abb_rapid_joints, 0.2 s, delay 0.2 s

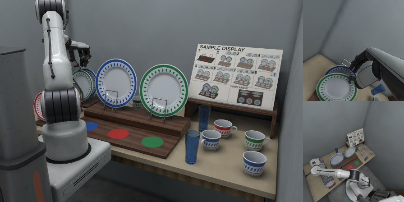R joints -44 29 84 -73 47 71, 691 438 999, 28 0 -96, 96 0 28, 22, tips 22 44 177, 34 88 178, 9 88 178, -14 57 93, -30 55 84. Torso joints 454. Base. Camera -561 -622 1367, 85 40 -35, 43 -90 1
MoveAbsJ [-44.2,28.7,84.3,-72.5,47.2,70.8], vmax, fine, tool0;
g_MoveTo 22.3;
Set_thumb [21.6,44.3,176.9];
Set_index [34.1,87.5,177.6];
Set_middle [9.4,88.3,177.8];
Set_ring [-14.2,57.1,93.3];
Set_little [-30.3,55.1,84.5];
Set_torso [454.5];
Set_base [0.0,0.0,0.0];

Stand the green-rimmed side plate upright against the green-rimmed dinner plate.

MoveAbsJ [-44.2,28.8,85.6,-73.5,46.3,73.0], vmax, fine, tool0;
Set_thumb [21.8,44.3,176.9];
Set_index [34.1,87.6,177.6];
Set_ring [-14.3,57.4,93.4];
Set_little [-29.9,55.0,84.4];
Set_base [0.0,-0.1,0.0];
